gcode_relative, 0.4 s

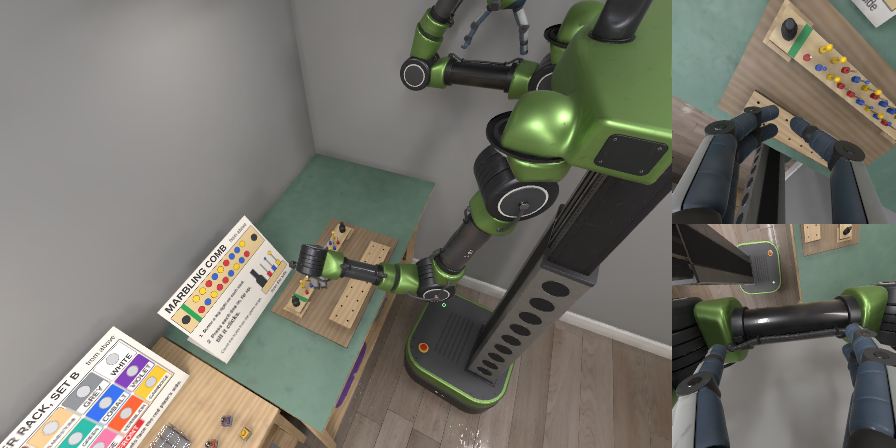R 259 -219 1526, 0 0 -100, 100 0 0, 126, tips 0 -75 146, 12 74 147, -12 74 147. L 493 379 979, 1 0 -100, 59 -81 0, 12, tips 0 15 146, 12 -14 147, -12 -14 146. Base. Camera 77 759 1898, 42 -50 -76, -83 -55 -9

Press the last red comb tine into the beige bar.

T1 G91 G1 X0.4 Y-0.1 Z-0.1
T2 G91 G1 X-4.0 Y-0.3 Z0.9 A0.0 B0.0 C0.0 S11.9
